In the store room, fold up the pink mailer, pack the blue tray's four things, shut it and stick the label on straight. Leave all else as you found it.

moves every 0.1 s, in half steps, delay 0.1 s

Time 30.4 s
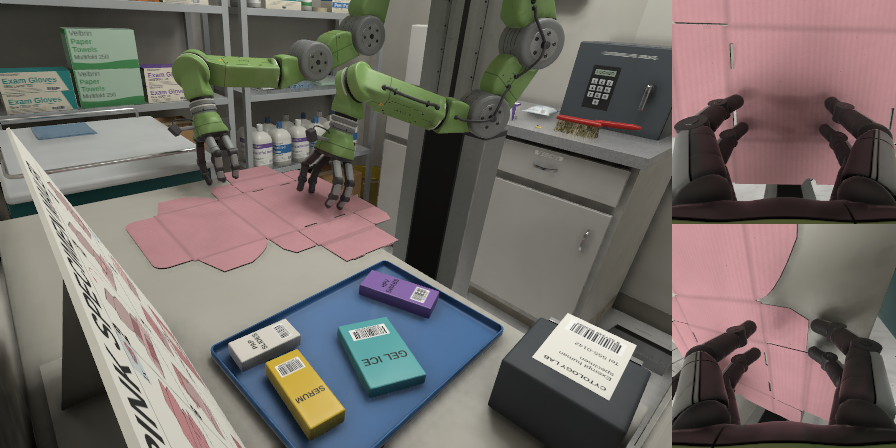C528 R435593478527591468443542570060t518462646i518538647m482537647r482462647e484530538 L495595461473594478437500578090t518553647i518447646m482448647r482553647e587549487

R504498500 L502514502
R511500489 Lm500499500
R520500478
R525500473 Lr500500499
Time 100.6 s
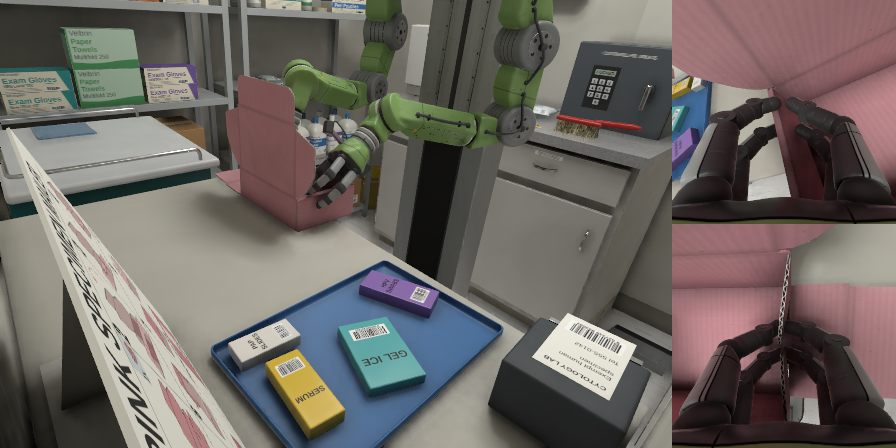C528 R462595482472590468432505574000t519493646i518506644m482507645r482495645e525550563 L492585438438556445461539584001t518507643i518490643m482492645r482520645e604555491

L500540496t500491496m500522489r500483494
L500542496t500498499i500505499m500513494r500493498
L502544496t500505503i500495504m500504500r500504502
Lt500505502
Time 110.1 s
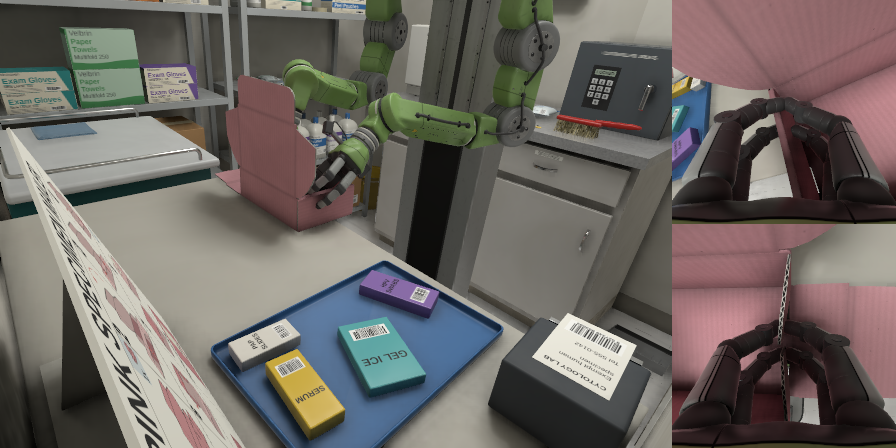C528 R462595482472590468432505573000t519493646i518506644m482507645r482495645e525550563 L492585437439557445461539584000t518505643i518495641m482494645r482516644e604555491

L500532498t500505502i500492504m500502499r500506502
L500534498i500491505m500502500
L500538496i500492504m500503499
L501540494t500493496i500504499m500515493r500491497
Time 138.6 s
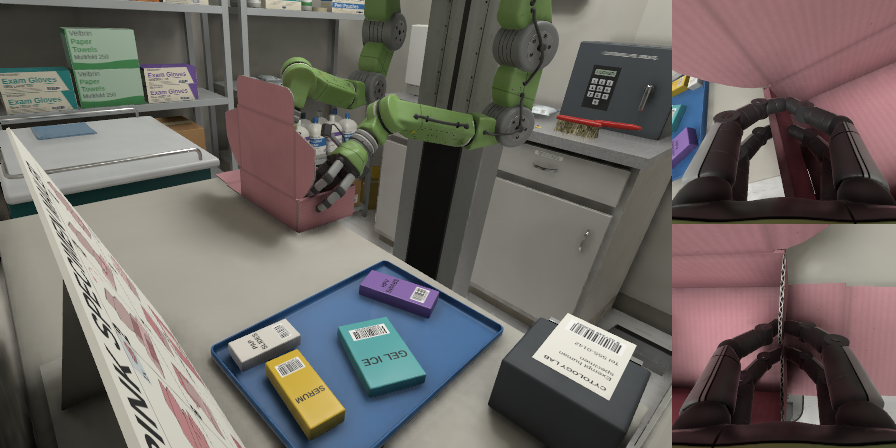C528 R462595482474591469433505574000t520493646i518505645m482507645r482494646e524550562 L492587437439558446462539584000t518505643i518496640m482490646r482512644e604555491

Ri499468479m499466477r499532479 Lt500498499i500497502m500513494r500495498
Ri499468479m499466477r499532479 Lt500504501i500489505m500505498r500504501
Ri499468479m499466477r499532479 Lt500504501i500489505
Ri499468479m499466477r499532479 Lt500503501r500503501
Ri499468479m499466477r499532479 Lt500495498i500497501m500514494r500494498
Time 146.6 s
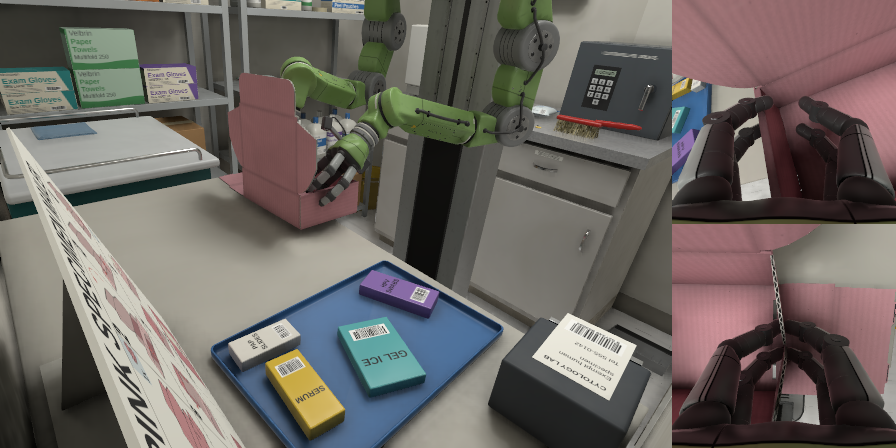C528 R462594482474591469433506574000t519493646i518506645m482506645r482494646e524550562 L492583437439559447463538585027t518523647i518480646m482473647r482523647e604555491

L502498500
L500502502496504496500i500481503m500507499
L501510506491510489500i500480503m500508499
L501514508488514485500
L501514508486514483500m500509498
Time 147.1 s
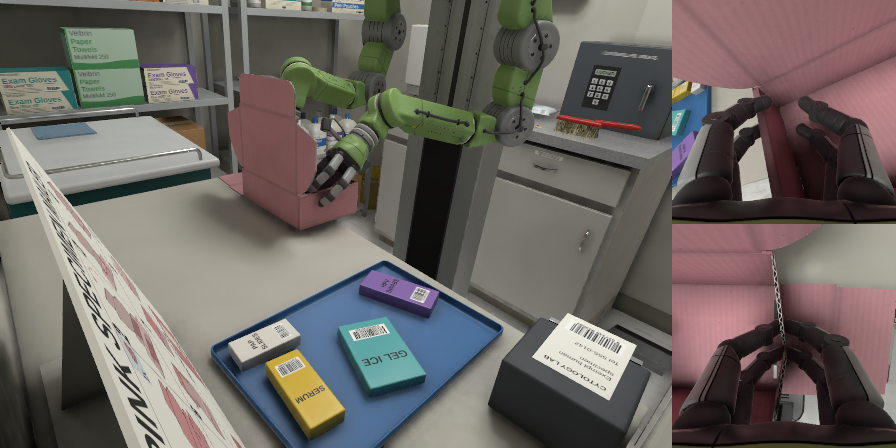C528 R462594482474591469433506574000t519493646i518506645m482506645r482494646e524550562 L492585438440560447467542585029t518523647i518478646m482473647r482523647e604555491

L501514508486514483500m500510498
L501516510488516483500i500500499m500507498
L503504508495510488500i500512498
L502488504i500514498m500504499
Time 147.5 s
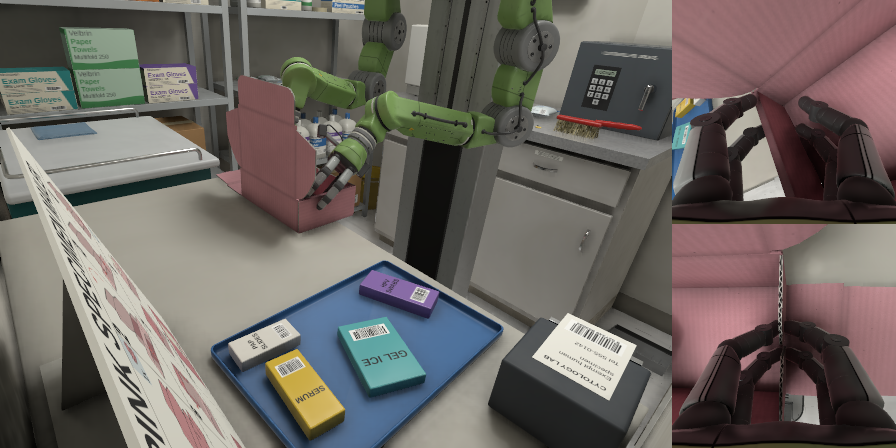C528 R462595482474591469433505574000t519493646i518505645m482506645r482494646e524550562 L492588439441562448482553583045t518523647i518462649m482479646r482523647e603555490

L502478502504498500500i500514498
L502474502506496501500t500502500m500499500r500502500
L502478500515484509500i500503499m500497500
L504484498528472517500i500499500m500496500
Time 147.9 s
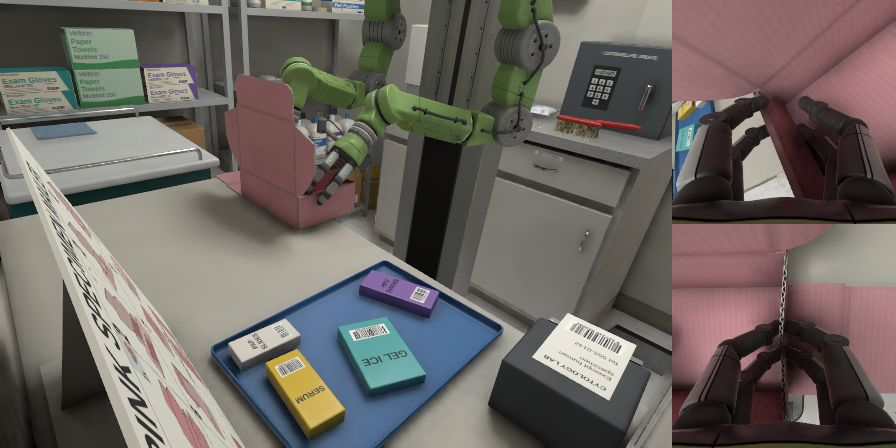C528 R462595482474591469433505574000t519493646i518505645m482507645r482494646e524550562 L492584440442564449483552584031t518523647i518477646m482481646r482523647e602555490

L502486496536464522500i500497500m500496500
L504490496538462522500m500497501e484508498
L508502497538462514500m500497501
L514516499539464504500
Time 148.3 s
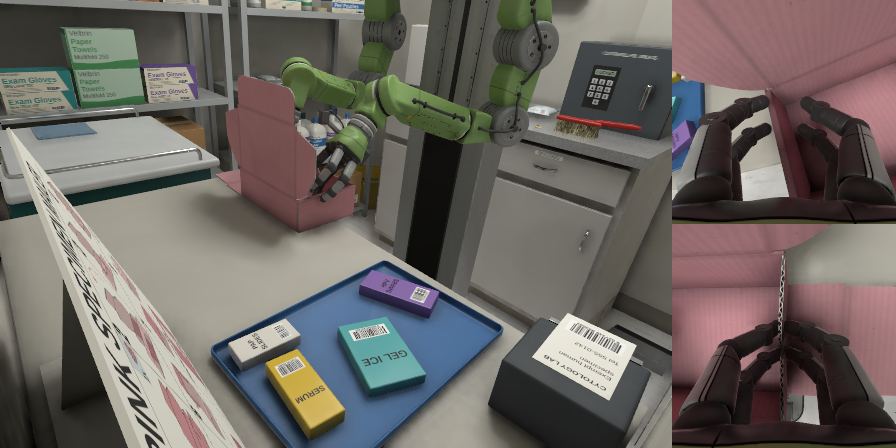C528 R462595482474591469433505574000t519493646i518505645m482506645r482494646e524550562 L492582439445567451458528586034t518525647i518475646m482477646r482525647e600555490

L516522496540466498500
L518526496540468498500
L514518497528478497500
L506508499512490499500
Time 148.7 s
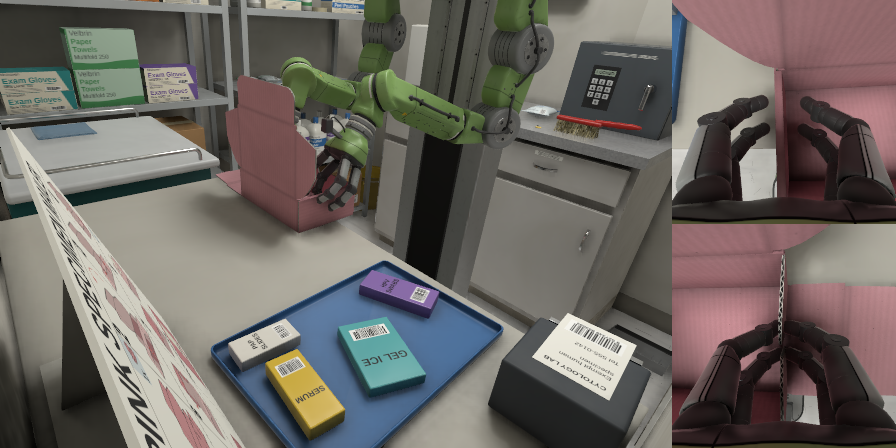C528 R462595482474591469433505574000t519493646i518505645m482506645r482494646e524551562 L496586439454579459437504578034t518525647i518475646m482475647r482525647e595556489

L502500502
L502498502500500500500
Rt500523487i499469479m499469480r499531480 L502498502t500498500i500501500m500502500r500498500
Rt500521488i499471481m499471482r499529482 L504502502t500495500i500504500m500505500r500495500
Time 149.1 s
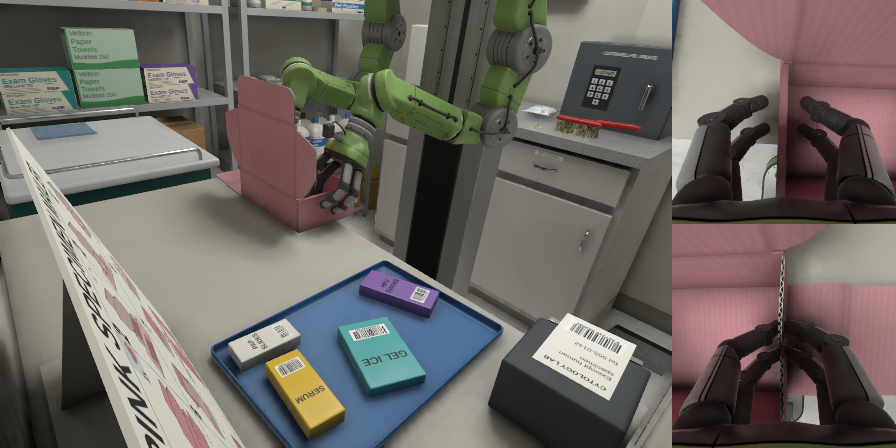C528 R462595482474591469433505574000t519493646i518505645m482506645r482494646e524551562 L496587438457582462434500575034t518525647i518475646m482475647r482525647e593556489

Rt500519489i499473483m499473484r499527484 L504506502
Rt500518490i499474484m499474485r499526485 L506508501i500504500
Ri499475486m499475486r499525486 L506508501t500496499i500505499m500505499r500494499
Rt500517491i499476486m499476486r499524486 L504506502502500500500t500499500i500502500m500501500r500499500
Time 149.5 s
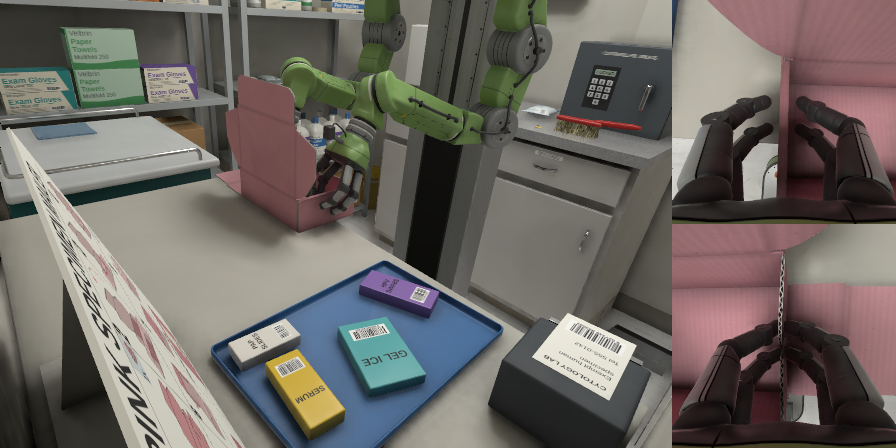C528 R462595482474591469433505574000t519493646i518505645m482507646r482494646e524551562 L497589438457582462434500575026t518520647i518478646m482480647r482521647e594556489

Ri499476486m499476486r499523486 L502502500
Ri499476486m499477487r499523487 Lt500502500m500498500
Ri499477487m499477487r499523487 Lt500499500m500501500r500499500
Ri499477487m499477487r499523487 L502498502t500495500i500504500m500504500r500495500
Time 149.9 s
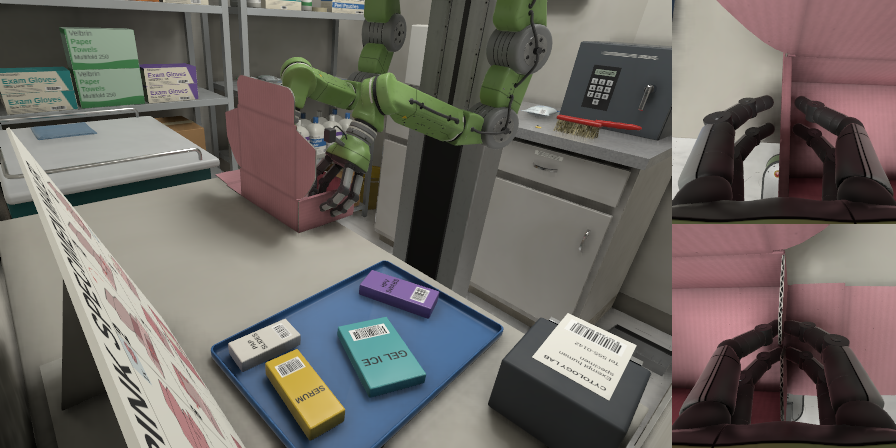C528 R462595482474591469433505574000t519493646i518505645m482507646r482494646e524551562 L497589438457582462434499575024t518520646i518480646m482481646r482519647e594556489

Rt500516491i499477487m499477487r499523487 Lt500495500
Lt500495500i500504500m500504500r500495500
Ri499477487m499478487r499522487 Lt500495500i500504500m500505500r500495500
Ri499478487m499478487r499522487 Lt500495500i500504500r500495500
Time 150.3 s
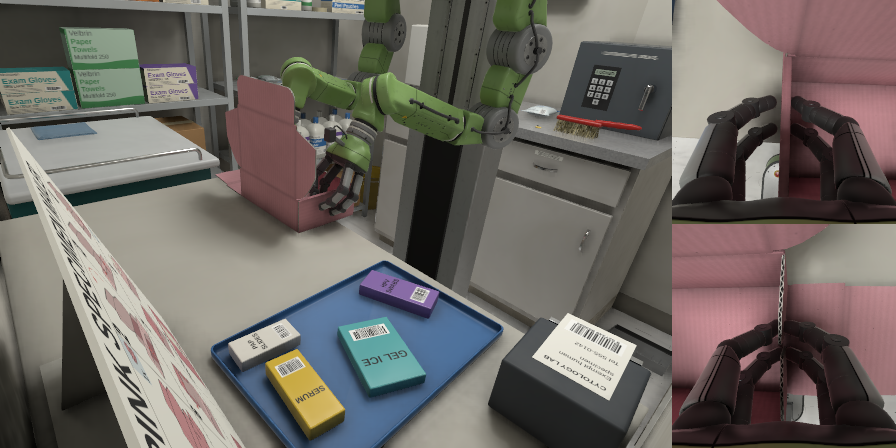C528 R462595482474591469433505574000t519492646i518505645m482507646r482494646e524551562 L497589438457582462434499575014t518514647i518484646m482485646r482514647e594556489

Ri499478488m499478488r499522488 Lt500501500i500504500m500505500r500495500
Ri499478488m499478488r499522488 Lt500502500i500504500m500505500r500497500
Ri499478488m499478488r499522488 Li500504501m500500499r500500499
Ri499478488m499478488r499522488 Li500504500m500499500r500500499
Ri499478488m499478488r499522488 Lt500494498i500507497m500509497r500490496
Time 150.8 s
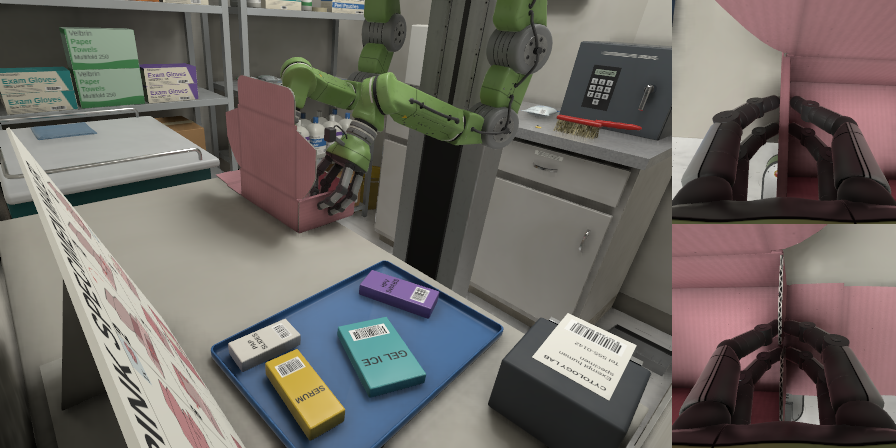C528 R462595482474591469433505574000t519492646i518505645m482507646r482494646e524551562 L497589438457582462434499575010t518514647i518489647m482488647r482512647e594556489

Ri499478488m499478488r499522488 Lt500488495i500515492m500518493r500480492
Ri499478488m499478488r499522488 Lt500482492i500523487m500526487r500473486
Ri499478488m499478488r499522488 Lt500484492m500524487
Ri499478488m499478488r499522488 Lt500485493r500475487
R508500495i499478488m499478488r499522488 L506498495498502500500
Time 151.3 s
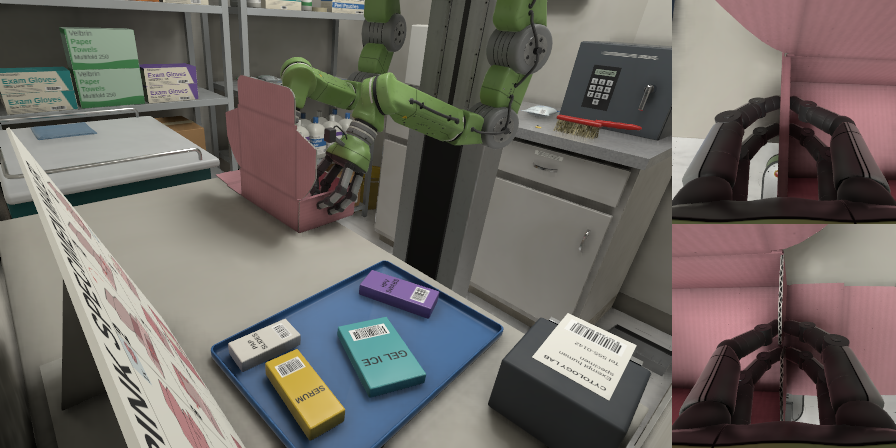C528 R462595482474591469433505574000t519492646i518505645m482507646r482494646e524551562 L497589438457582463434499575004t518510646i518491646m482490646r482510646e594556489

R513500489500502500500i499478488m499478488r499522488 L513498487
R520500482i499478488m499478488r499522488 L518498478500502500500
R526500477500502500500i499478488m499478488r499522488 L521500474500502500500
R528500475500502500500i499478488m499478488r499522488 L521500474500504500500
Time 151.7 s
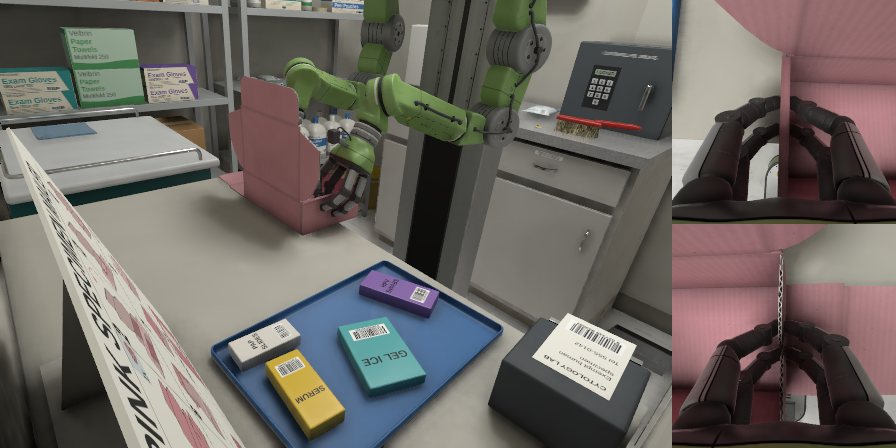C528 R465595479473591470433505574000t519492646i518505645m482507646r482494646e524551561 L499589435456582463435500576004t518510646i518491646m482490646r482510646e595556490

R526500475500504500500i499478488m499478488r499522488 L523498473
R524500479i499478488m499478488r499522488 L520498476
R520500484i499478488m499478488r499522488 L518498478498502500500t500488494i500519491m500520490r500478489
R510500495i499478488m499478488r499522488 L511500487t500495498i500508497m500509497r500491497
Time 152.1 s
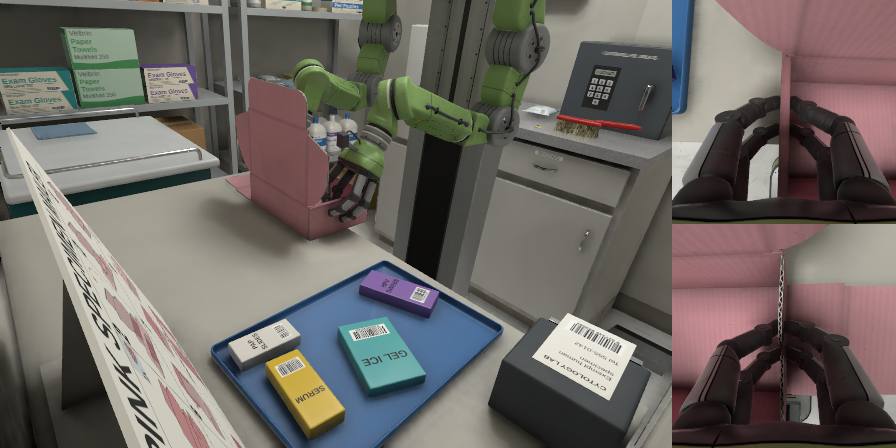C528 R470595475473591470435505576000t519492646i518505645m482507646r482494646e523551560 L503589430456582464436499577004t518511646i518491646m482490646r482510646e595556491

R497500506t500514493i499481490m499481490r499519490 L506498495t500501500i500499500m500499500r500501500
Rt500506497i500492496m500492496r500509496 L500498500500500498500t500501500i500499500
R497498506t500499500i500501500m500501500r500499500 L498498498t500501500i500498500m500498500r500501500
R502474500502502498500t500499500 L496498496502500498500t500502500i500498500m500498500r500501500
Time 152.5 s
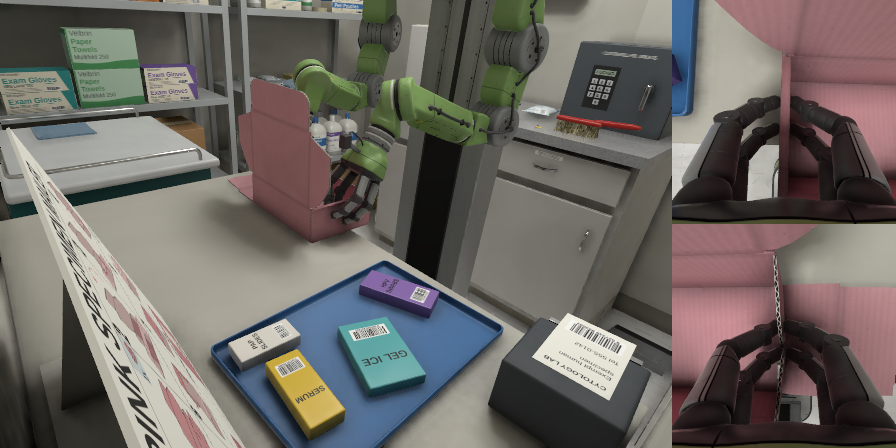C528 R470595475473591470435505576000t519491646i518506645m482507646r482493646e523551560 L504589428456582464437500577008t518513646i518489646m482489647r482512647e595556491

R506444497504502496500t500499500i500502500m500501500r500499500 L496498496t500504500i500495500m500495500r500504500
R507420493505502493500t500498500i500502500m500502500r500499500 L496498496502500498500t500511500i500489500m500489500r500512499
R508420497505502491500t500496500i500504500m500504500r500496500 L498498498t500515500i500484500m500485500r500516499
R501442530504500483500t500490500i500511501m500511500r500488500 L498498498t500518500i500481500m500482500r500519500
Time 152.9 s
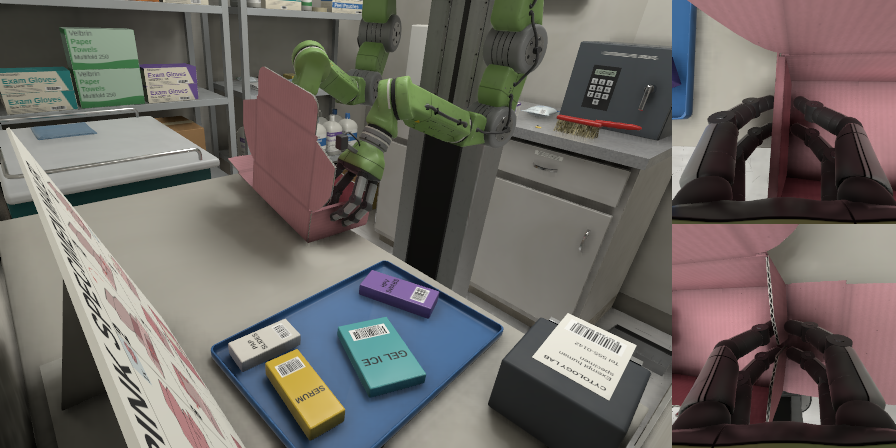C528 R471583474475593473436505577004t519489647i518508645m482510646r482491647e522549557 L503589427457583465437500577023t518520646i518482646m482482647r482519646e593556490

R492474575501498474500t500486500i500516501m500515500r500484500 L496498498502500498500t500515500i500483500m500483500r500516500
R484500604499498466500t500483500i500520501m500519500r500481500 L492498503502500496500r500511500
R479514609496496464500t500482500i500520501m500519501r500481500 L489500509501500494500
R472530599491498471500i500515500m500515500r500485500 L487504513501500492500
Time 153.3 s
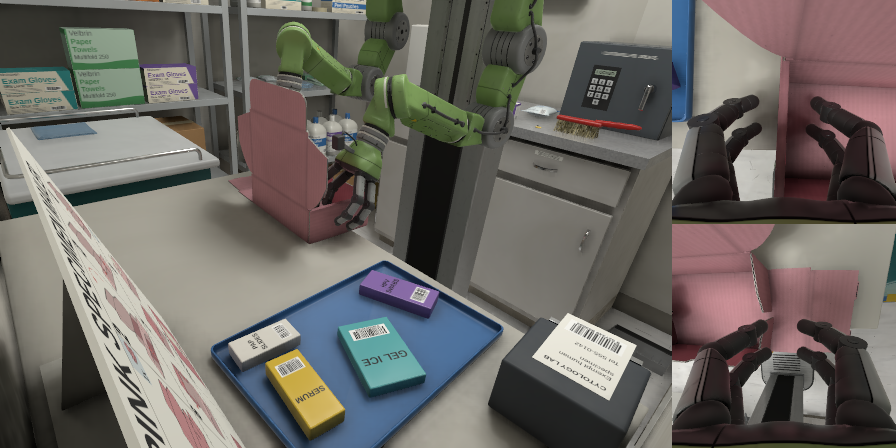C528 R469579489493596473437517576037t519472647i518526646m482526646r482474647e522546559 L502589427459584466437501578058t518537646i518463646m482464647r482536646e591556489

R464546586486498477500m500509500r500491500 L489504511501498490500
R467552572484500484500 L489506511501498490500
R470548557485500487500i500502500 L489504511501500490500
R482530536 L493512509
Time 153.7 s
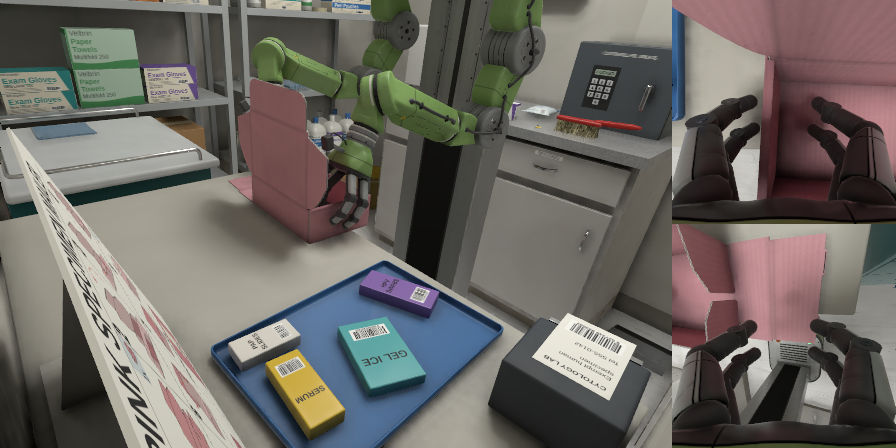C528 R463588505509593463440534572059t519463647i518537646m482538646r482462647e524547562 L499591430465587466436504577060t518538646i518462646m482462647r482538646e587556486

R494512517496500498500 L498518504
L502524502
L504524502
L502522502
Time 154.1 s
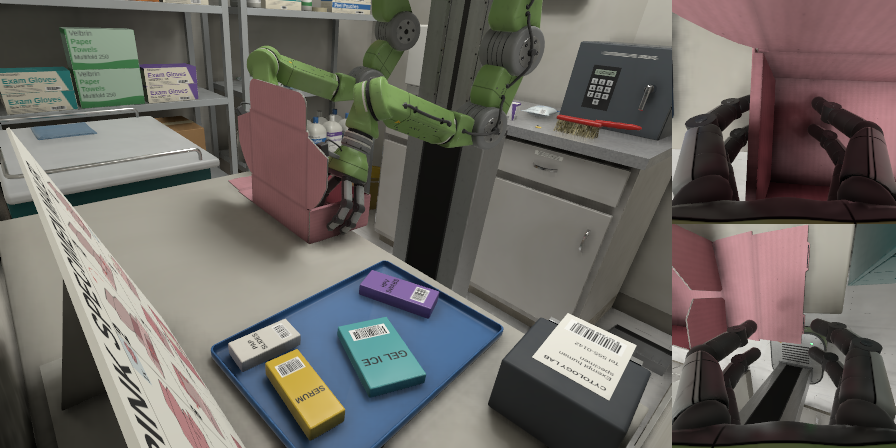C528 R461591508511591460441538571059t519463647i518538647m482538646r482462647e524548563 L498594430466588466437505577060t518538646i518462646m482462647r482538646e586556486

L504526500r500501501
L504526500
L506524499500500496500r500502503
Lr500503503
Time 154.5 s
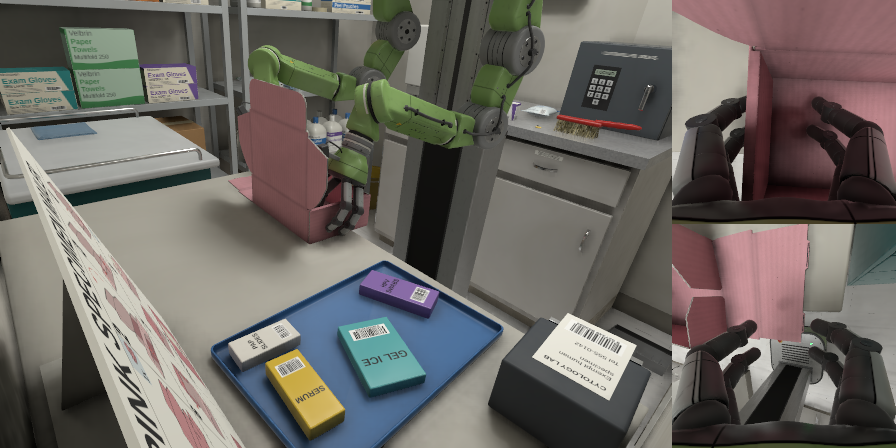C528 R461591509510591460441538571059t519463647i518538647m482538646r482462647e524548563 L498595431465588467437503577060t518538646i518462646m482462647r482536644e587556486

Lr500504504
Lr500505504
hold
R500498498 Lr500506504
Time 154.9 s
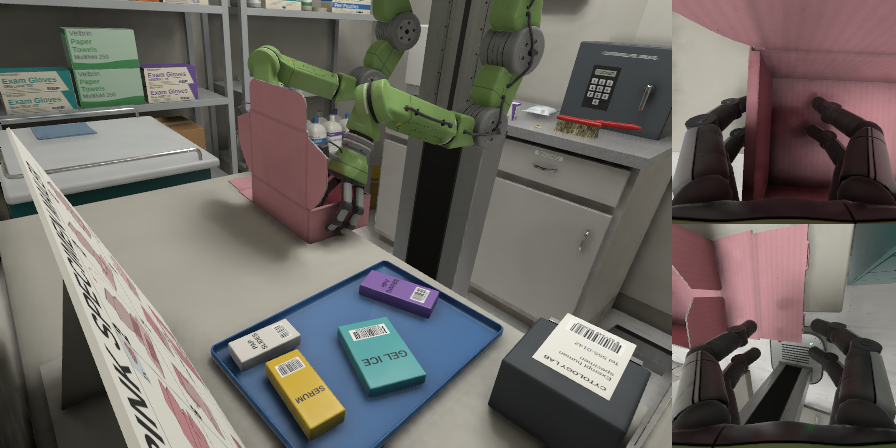C528 R461591509510591460441538571059t519463647i518538647m482538646r482462647e524548563 L498595431465588468437503577060t518538646i518462646m482462647r482536645e586556486

R500496500 Lr500507504
hold
Lr500508504
hold
Lr500509503
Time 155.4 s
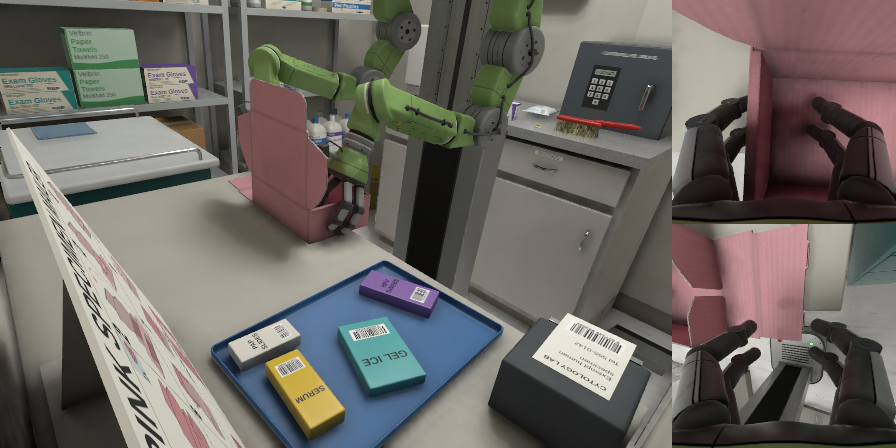C528 R461590509510591460441538571059t519463647i518538647m482538646r482462647e524547563 L498594431465588468437503578060t518538646i518462646m482462647r482536646e586556486

R500502496
R501516494502502500500 Lr500510503
R505534489
R507542489500504500500 Lr500511503
R507540487
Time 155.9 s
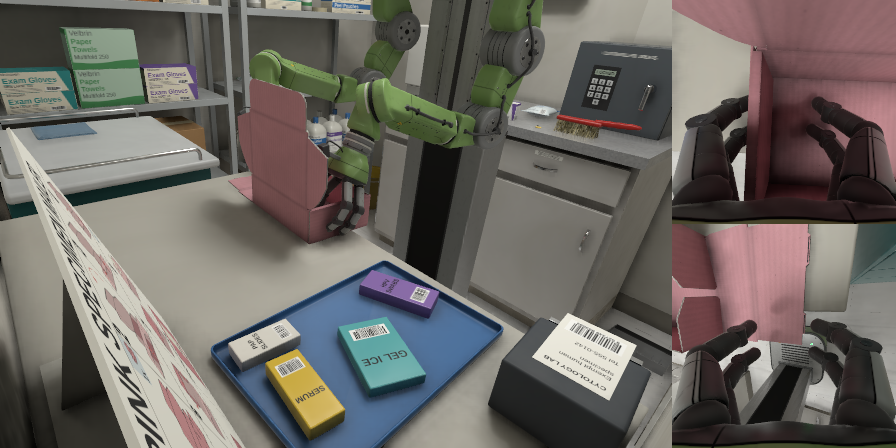C528 R462595508510591461442537572059t519463647i518538647m482538646r482462647e525548563 L498594431465588468437503578060t518538646i518462646m482462647r482536647e586556486

R510526483 Lr500512503
R515512474
R521502472
R519498472 Lr500513502
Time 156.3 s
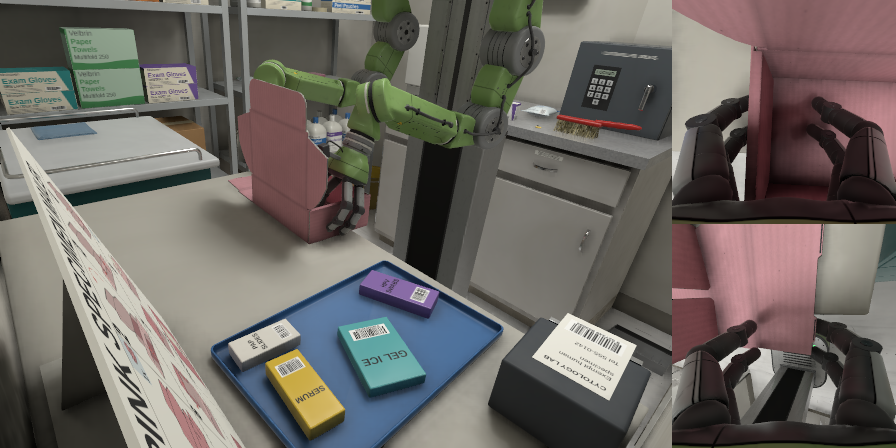C528 R465599504509591460442537573059t519463647i518538647m482538646r482462647e527550564 L498594431465588468437503578060t518538646i518462646m482462647r482536647e586556486

R512482483
R501462490
R495452488i500497500 Lr500514502
R490450483500502500500t500501500i500498500m500499500r500501500
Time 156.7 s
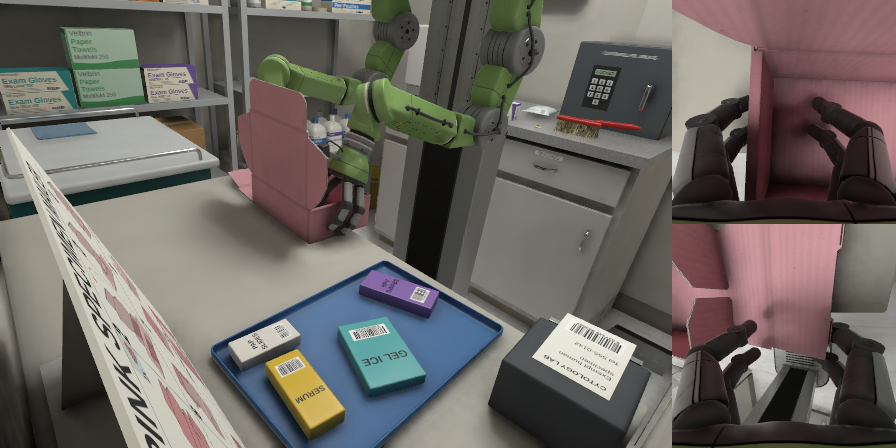C528 R467594501509591460443537573062t519463647i518540647m482538646r482462647e527549564 L498594431465588468437503578060t518538646i518462646m482462647r482536646e586556486

R486448477496510502500i500496500
R485446473493520507500t500502500i500499500m500498500r500502500 Lr500514502
R487448473489530509500t500504499i500493499m500494499r500507499 Lr500515502
R491448471485534510500t500510498i500486498m500486498r500514497
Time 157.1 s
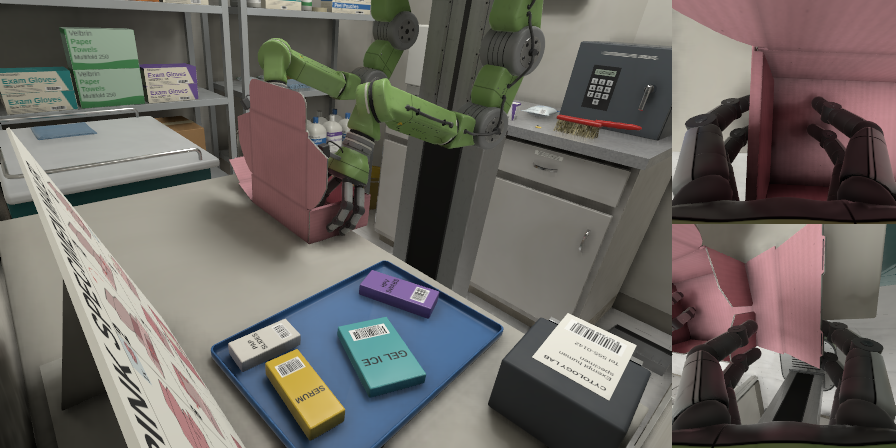C528 R465583497502590457449538577059t519464647i518539647m482537646r482463647e525548563 L498594430465588468437503578060t518538646i518462646m482462647r482537646e586556486

R497450470483534510500t500515496i500477495m500478495r500522494
R501454470483534510500t500511497i500483496m500482496r500516496 Lr500515502
R503458468481534510500t500494502i500506502m500506502r500492503
R505462465479532510500t500491504i500511504r500487505 Lr500516502
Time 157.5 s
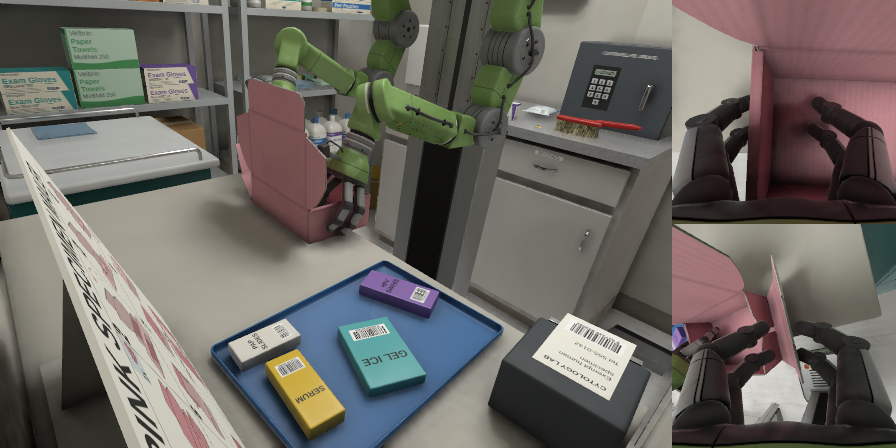C528 R464573491484584448466545583025t519478643i518519643m482520643r482483642e530549566 L498594430465588468437503578060t518538646i518462646m482462647r482537646e586556486

R508466463479532508500t500492503m500515504
R512472463477532508500t500499501i500503501m500506502r500496501
R514478460475530509500m500501501
R514482460475530507500i500499499m500500499r500502499 Lr500516502
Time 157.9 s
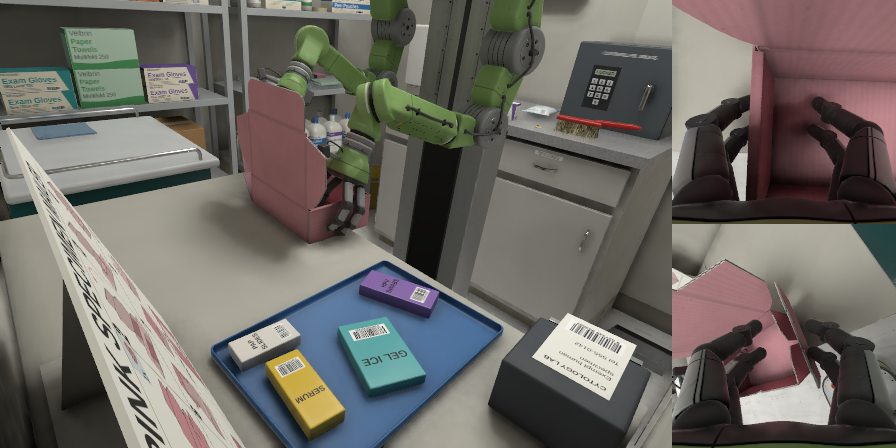C528 R466566484466574441481556581046t519469647i518530647m482538648r482470647e533549572 L499594430465588468437503578060t518538646i518462646m482462647r482537646e586556486

R516488458473528507500t500506498i500492498m500490497r500509497
R516492458473526507500t500512497i500483496m500480495r500518495 Lr500517502
R518498460474522505500t500519494i500474491m500470491r500526491
R516504462476518502500t500516494i500476491m500473491r500523491
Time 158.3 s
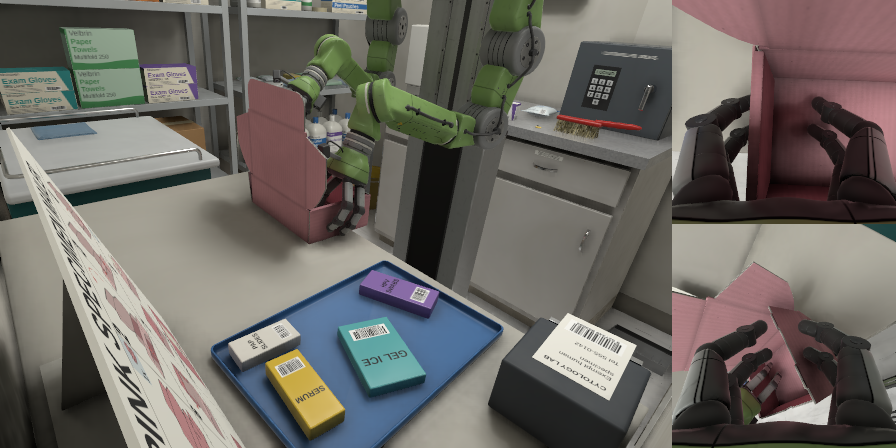C528 R469563475451561437493569572026t519477645i518520644m482527645r482481644e534550578 L499594430465588468437503578060t518538646i518462646m482462647r482537646e586556486

R513516467t500493503i500511504m500504503r500488504
R505524471494504501500m500515507
R494532482m500521508
R485534493m500516504 Lr500518502
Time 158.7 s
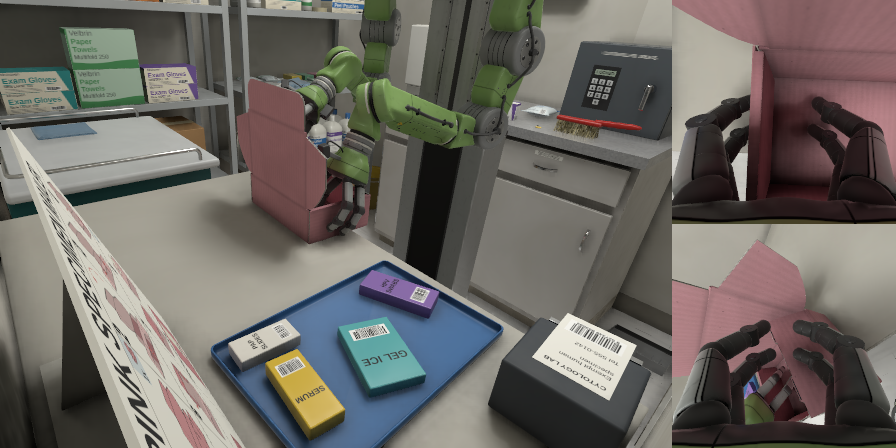C528 R471565469446554435496575566029t519476646i518521646m482521645r482479645e531552579 L499594430465588468437503578060t518538646i518462646m482462647r482537646e586556486

R481534506504498502500m500512503
R479530510509496507500t500498500i500502500m500511502r500498501
R479530510516490515500
R483530508524484522500m500509501r500499500
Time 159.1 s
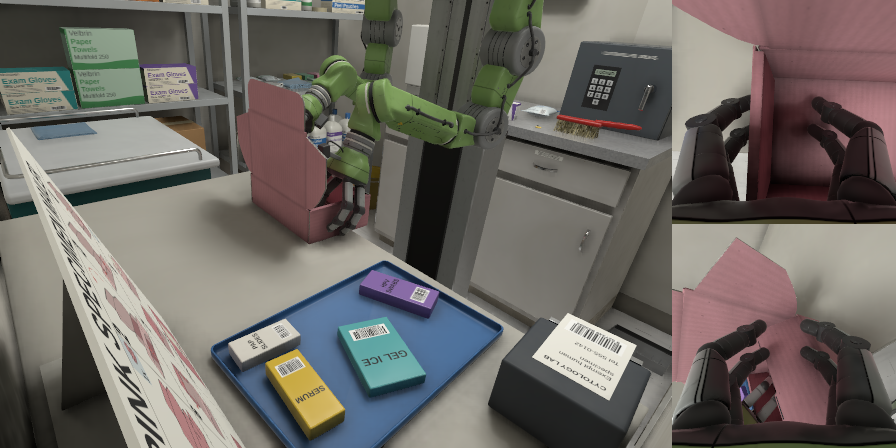C528 R468570471446554436492572569037t519473647i518526647m482529648r482473647e532552579 L499594430465588468437503578060t518538646i518462646m482462647r482538646e586556486

R486532503531480529500
R490534497536476535500t500503500i500498500m500494499r500503500
R497536490540474536500m500492498 Lr500518501
R501532488538474534500m500491498r500504500
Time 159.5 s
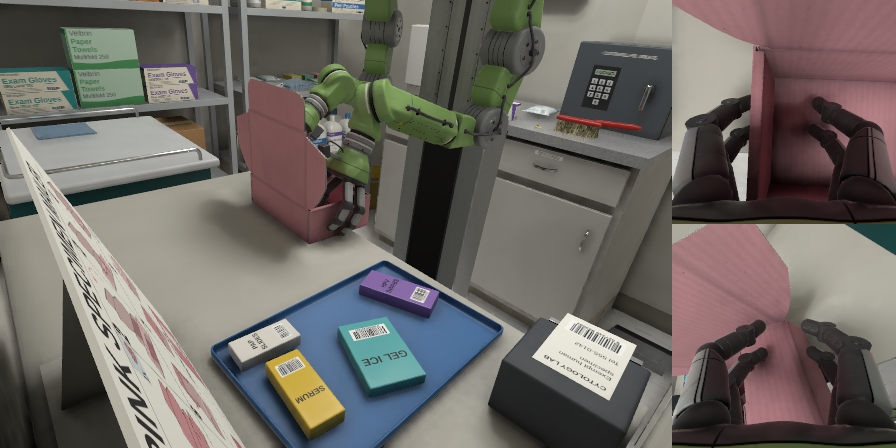C528 R466576471443556440467552579037t519474647i518526647m482533648r482471647e532552578 L499594430465588468437503578060t518538646i518462646m482462647r482538646e586556486

R501520490527482523500t500502500i500498500r500504499 Lr500519501
Rt499500500i500499500m500496500r500505499
R498506500r500505499 Lr500518502
Rt500499500i500501500r500505499
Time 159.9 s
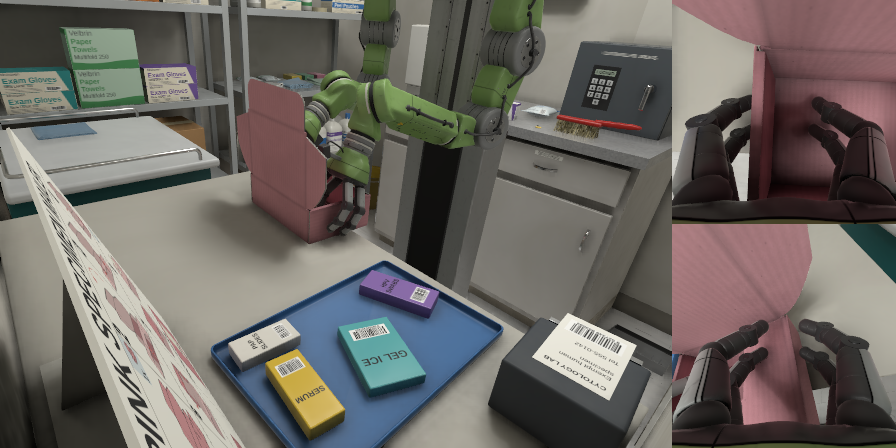C528 R466579469441556442453535581033t518476647i518524647m482526647r482472647e530553577 L499595430465588468437503578060t518538646i518462646m482462647r482539646e586556486

Rr500506499
hold
hold
Rr500505499
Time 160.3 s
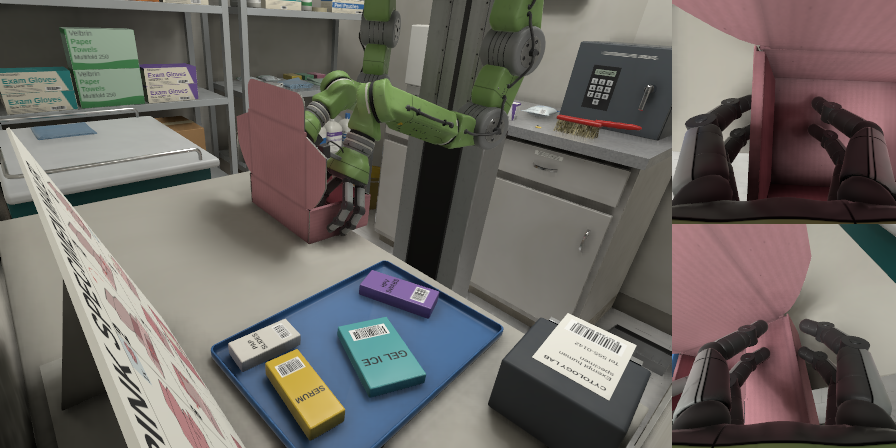C528 R466579470441556442453535581034t519475647i518525647m482525647r482475647e531553577 L499595430465588468437503578060t518538646i518462646m482462647r482538646e586556486

hold
Rt500501500i500499500m500499500r500504499
R502508496513494511500r500503500
R505514491530484523500
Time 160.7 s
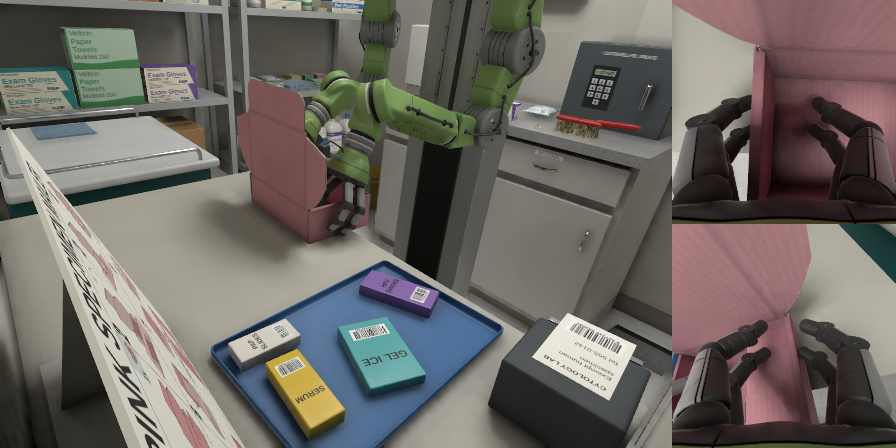C528 R466580470441556442453534581034t519475647i518525647m482525647r482475647e531553577 L499594430465588468437503578060t518538646i518462646m482462647r482538646e586556486

R505520491538482520500i500499500
R504522496539484508500t500499500i500501500m500500499r500501499
R504524500540488498500i500501500
R504524504544492494500t499500500i500499500r500502499
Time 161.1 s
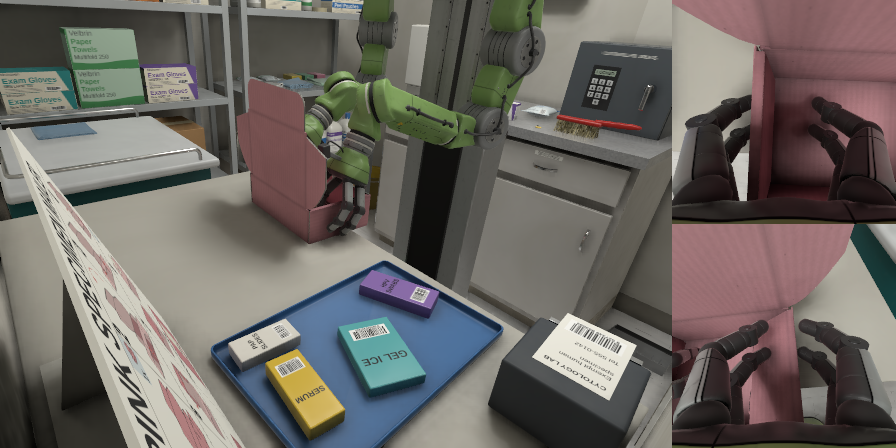C528 R468583469441563450441507580033t519475647i518525647m482524647r482475647e528553573 L499594430465588468437503578060t518538646i518462646m482462647r482538646e586556486

R503526508545496487500t500501500i500499500
R499528512543500484500t500502500i500498500m500499501r500502500
R497522510529502487500t500506500i500495500m500496501r500501500
R496512504513502493500m500496500r500501500
